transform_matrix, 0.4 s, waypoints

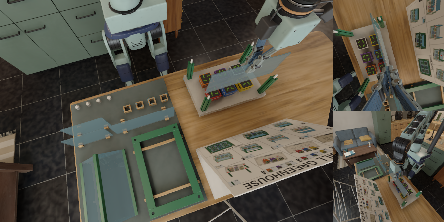R 531 297 270, -1 -1 -100, 100 0 -1, 2. Base. Camera 749 -22 673, -37 7 -93, 30 95 -4
matrix: 0.000 1.000 -0.008 0.531 1.000 0.000 -0.007 0.297 -0.007 -0.008 -1.000 0.270; gripper: 0.002
base: 0.000 0.000 0.000

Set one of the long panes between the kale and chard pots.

matrix: 0.000 1.000 -0.001 0.540 1.000 0.000 -0.002 0.318 -0.002 -0.001 -1.000 0.249; gripper: 0.000
